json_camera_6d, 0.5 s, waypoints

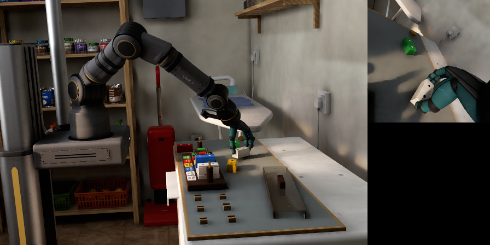R 189 89 1433, 4 98 18, 79 -15 59, 50, tips 12 9 105, 20 71 105, 5 72 105. Base. Camera 399, -4 -98 -18
{"arm": {"position": [0.189, 0.089, 1.433], "rotation": [-0.611, -0.117, 0.783, 0.791, -0.145, 0.595], "gripper": 0.050, "thumb": [0.012, 0.009, 0.105], "index": [0.020, 0.071, 0.105], "middle": [0.005, 0.072, 0.105]}, "base": [0.000, 0.000, 0.000]}

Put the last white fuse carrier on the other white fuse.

{"arm": {"position": [0.139, 0.043, 1.344], "rotation": [-0.379, -0.150, 0.913, 0.924, -0.107, 0.367], "gripper": 0.035, "thumb": [0.015, 0.039, 0.098], "index": [0.019, 0.054, 0.103], "middle": [0.005, 0.055, 0.101]}, "base": [0.000, 0.000, 0.000]}
